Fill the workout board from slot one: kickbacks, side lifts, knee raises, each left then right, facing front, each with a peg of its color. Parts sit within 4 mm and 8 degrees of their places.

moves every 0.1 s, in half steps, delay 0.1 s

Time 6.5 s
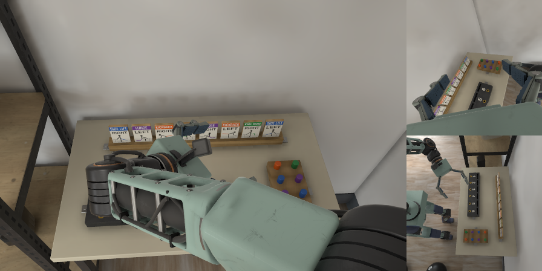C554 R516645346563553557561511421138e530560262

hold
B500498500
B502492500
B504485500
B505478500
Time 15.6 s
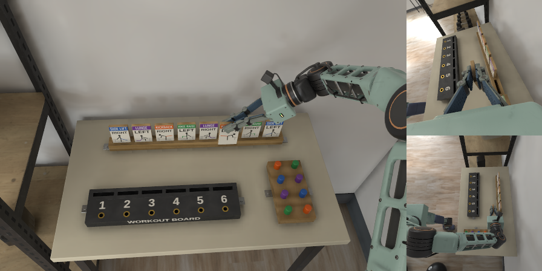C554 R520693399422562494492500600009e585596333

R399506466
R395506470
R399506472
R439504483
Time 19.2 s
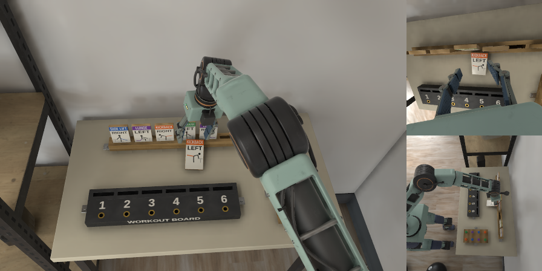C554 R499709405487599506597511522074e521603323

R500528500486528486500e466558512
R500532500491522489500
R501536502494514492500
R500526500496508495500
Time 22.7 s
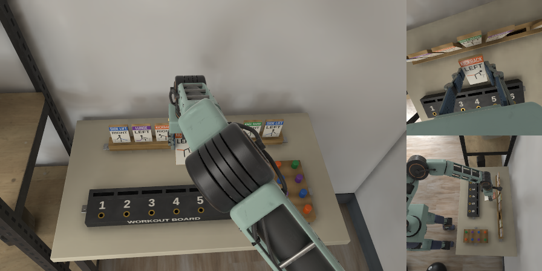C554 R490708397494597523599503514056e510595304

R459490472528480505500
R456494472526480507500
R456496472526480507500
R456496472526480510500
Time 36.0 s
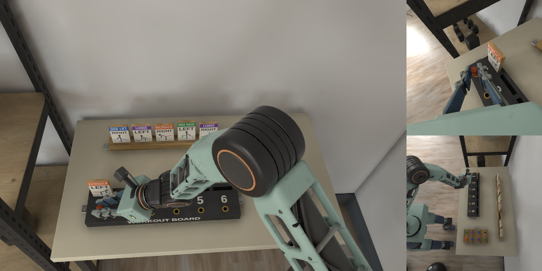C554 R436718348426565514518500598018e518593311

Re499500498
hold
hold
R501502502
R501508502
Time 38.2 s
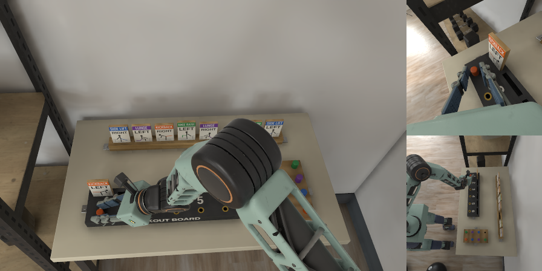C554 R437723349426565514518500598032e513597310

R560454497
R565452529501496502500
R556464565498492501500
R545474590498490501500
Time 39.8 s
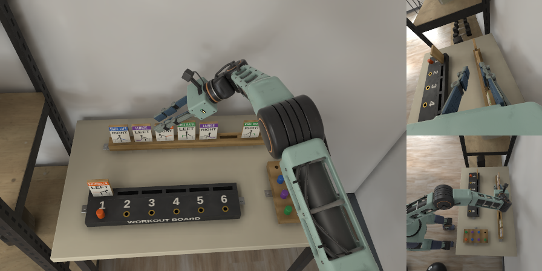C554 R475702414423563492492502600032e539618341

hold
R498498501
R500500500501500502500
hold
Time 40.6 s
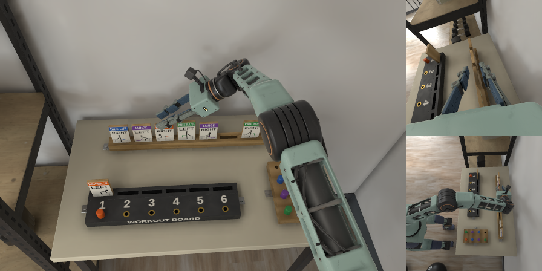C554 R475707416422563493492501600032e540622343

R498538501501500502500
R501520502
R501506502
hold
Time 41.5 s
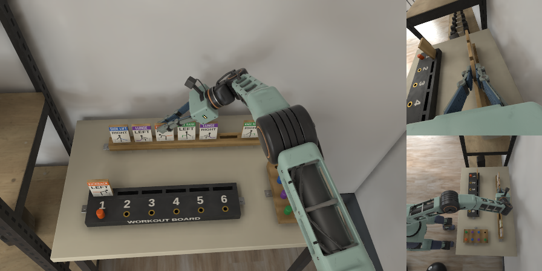C554 R475713416422562493492500600009e540625344

hold
hold
hold
R501480502
R500458500
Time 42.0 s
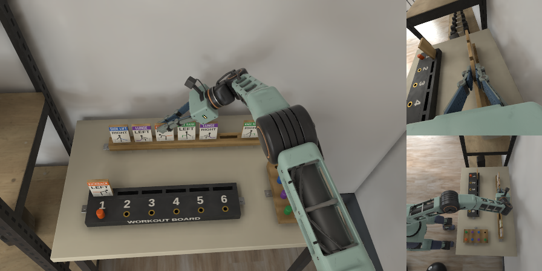C554 R475712416422562493492500600009e540624344

R500436497
R500426490
R502430467
R500446440
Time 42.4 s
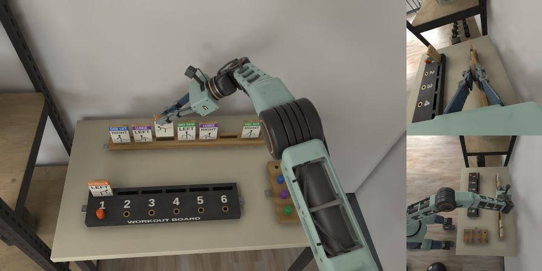C554 R475698414422562494492500600009e540612339

R487476422
R471504415
R457520414
R453522415
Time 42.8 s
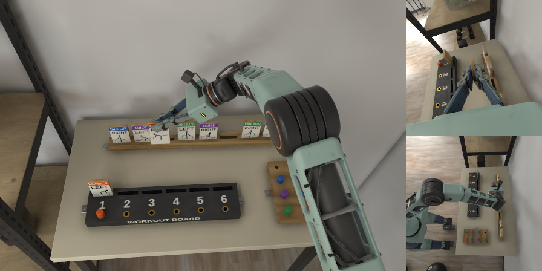C554 R471695397422562494492500600009e537598330

R450522417
R448520421
R447524420498498501500
R452526423e474490475
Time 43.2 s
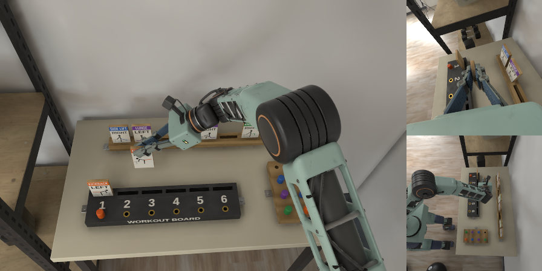C554 R460699379421562494492500600009e532593323

R462528438
R469530453
R485520476
R498506494
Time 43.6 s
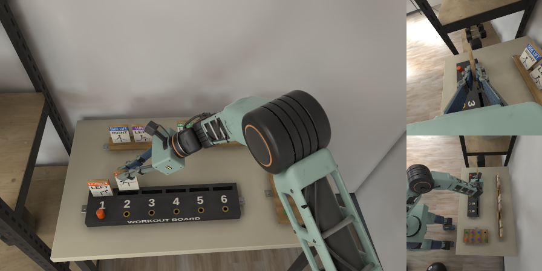C554 R452705367421561493491500600009e528594321

hold
hold
R497502500
R497504500502502499500
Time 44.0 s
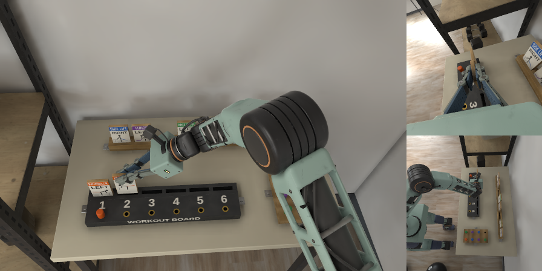C554 R452706366421561493491500600009e528594321

R497504500
R499504498
R500514500
R500524500
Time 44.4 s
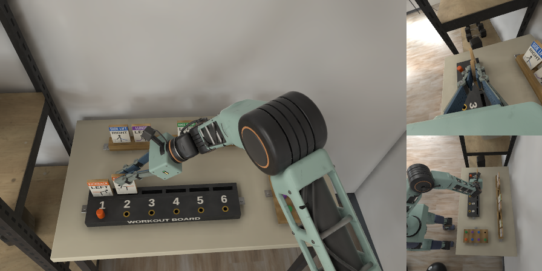C554 R451707366421562494492500600009e528594321

R500526500
R500524500
hold
R501504502
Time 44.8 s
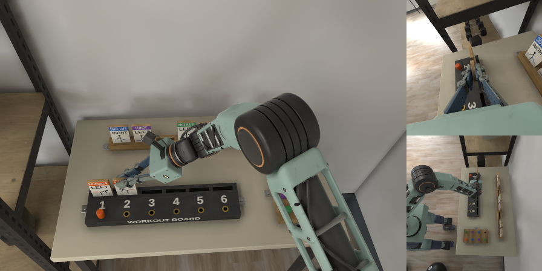C554 R451712366421562494492500600009e527597323

hold
hold
R500500500500500500523
hold
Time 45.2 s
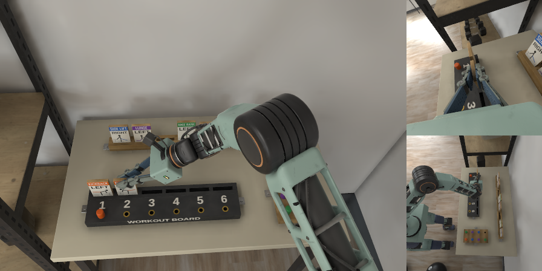C554 R451712366421562494492499600010e527597323

hold
hold
hold
hold
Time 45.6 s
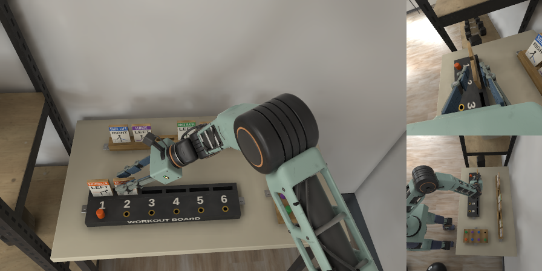C554 R451712366421562494492499600032e527597323

hold
hold
hold
R537494501
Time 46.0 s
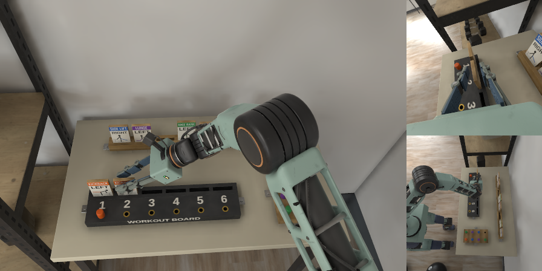C554 R451712366421562494492499600032e527597323

R577488502
R599486501499502498500
R602492498499504498500
R603498493500506497500
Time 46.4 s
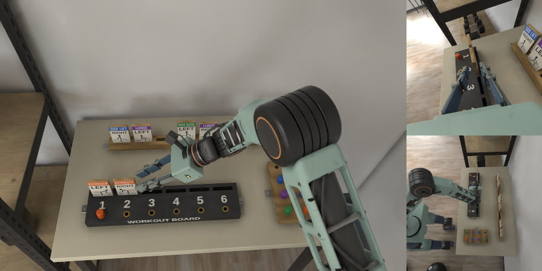C554 R470710366422562496494500600032e536592323

R606502490500506497500
R605502489499506498500
R603504490499506498500e537488503
R602506488499504498500e532492504
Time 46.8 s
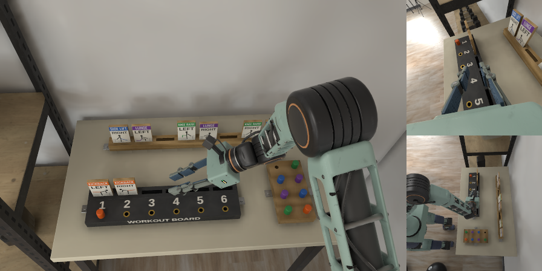C554 R494710364422563500500499600032e545587323

R602506488497504497500
R603504490499506496500
R605504489500506497500
R605504489499506498500
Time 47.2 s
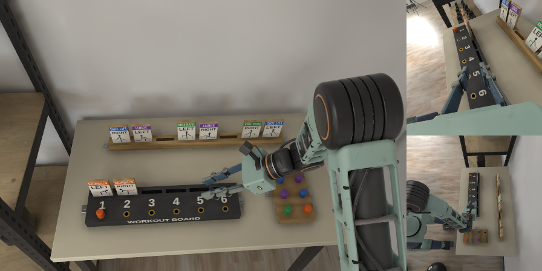C554 R517711361424564504504500600032e554586325

R603506490499506498500
R602506488499506498500
R605504489499506496500e540506511
R603504490499506496500e537508511
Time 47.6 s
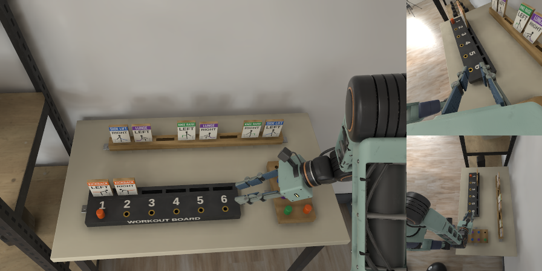C554 R540712359425566507510500600032e564586327

R600504490499506498500
R602504491499506498500
R605504491500506497500
R603506490500506497500
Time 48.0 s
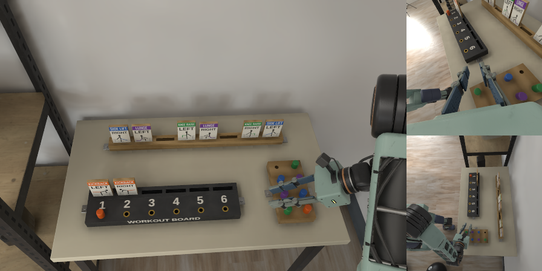C554 R562713357426567511515500599032e575589329

R599510491499506498500e546524514
R582516492499504498500
R560520494499502498500
R533514496
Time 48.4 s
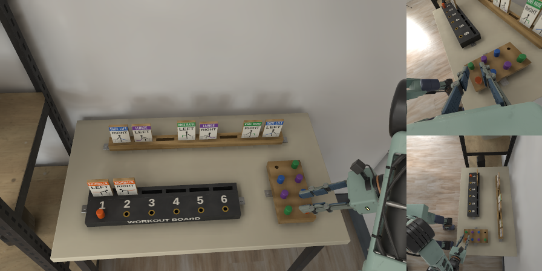C554 R581715355427567513518501598032e585595332

R510506500
hold
hold
R500516500
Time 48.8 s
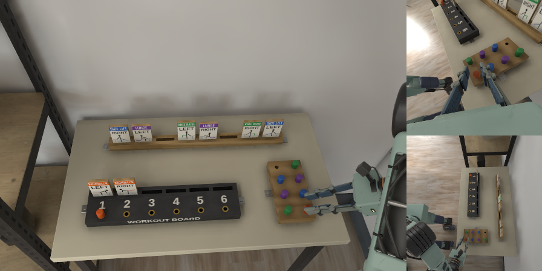C554 R582716355427567513518501598032e585596333

R500530500
R500532500
R500524500e520510502
R500514500e517500496
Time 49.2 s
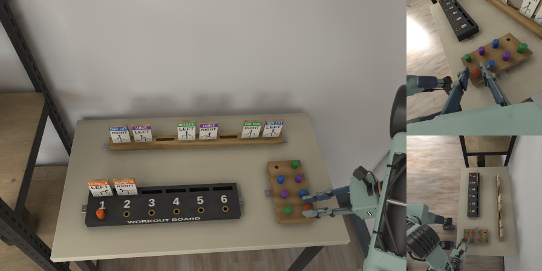C554 R582723355427567512518501598032e588600335

hold
hold
R500498500500500500468
hold
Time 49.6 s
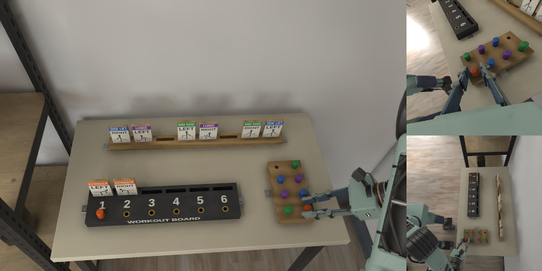C554 R582723355427567513518501598032e589599335

hold
hold
hold
hold
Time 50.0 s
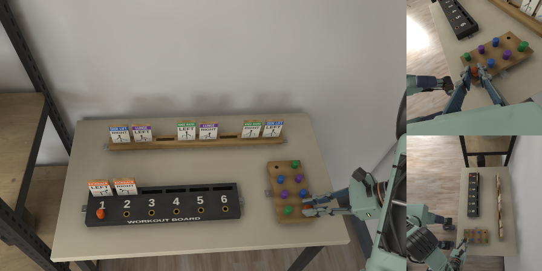C554 R582723355427567513518501598018e589599335

hold
hold
R500478500
R497454500
R492428499
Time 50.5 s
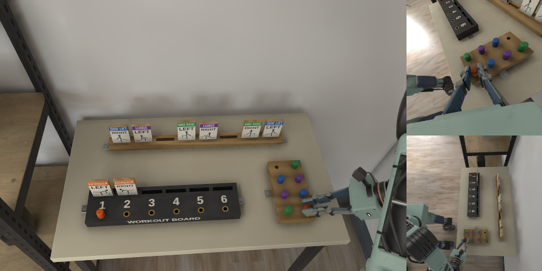C554 R582720355427567513518501598018e588595332

R479418499
R446436498
R414464496e446456467
R395490496e444470476
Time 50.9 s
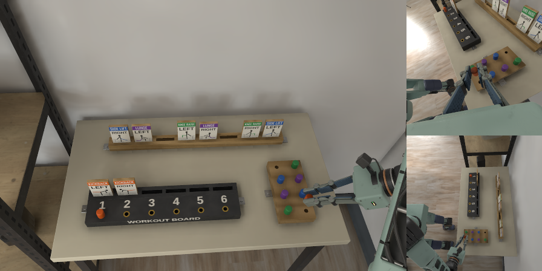C554 R573705354428568513518500598018e579583323

R392504495500500500500e449480482
R392508495
R391510497
R392510495
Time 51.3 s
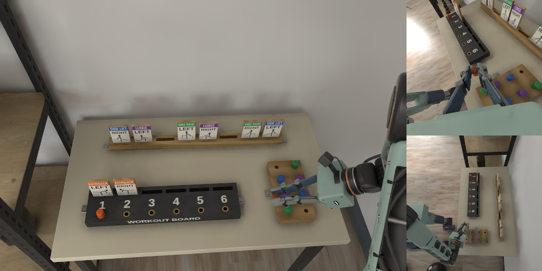C554 R550706354428568513518500598018e568579319

R391508494
R390508495
R392510495
R395510496e448502494
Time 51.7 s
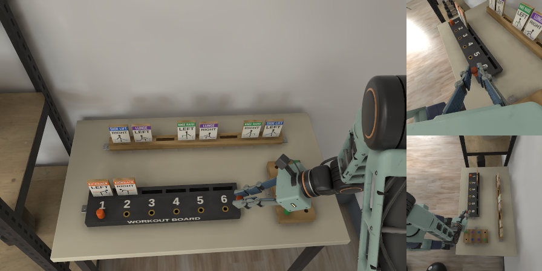C554 R525708353428568513518500598018e559578317

R394508497
R391508497
R394508497
R392510495
